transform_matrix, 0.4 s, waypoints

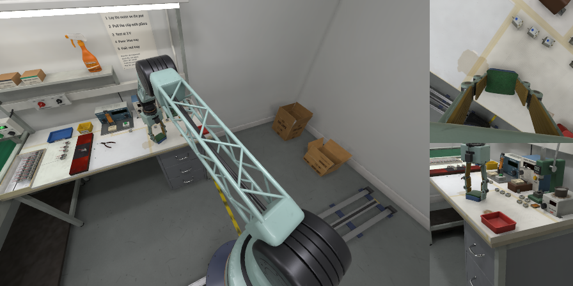R 1016 244 31, 0 1 -100, 49 -87 -1, 81. Camera 53 179 896, 62 -26 -74, -39 -92 0
matrix: 0.874 0.486 0.000 1.016 0.486 -0.874 0.008 0.244 0.004 -0.007 -1.000 0.031; gripper: 0.081

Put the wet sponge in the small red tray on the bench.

matrix: 0.873 0.487 -0.002 1.016 0.487 -0.873 -0.002 0.240 -0.002 0.001 -1.000 0.030; gripper: 0.079
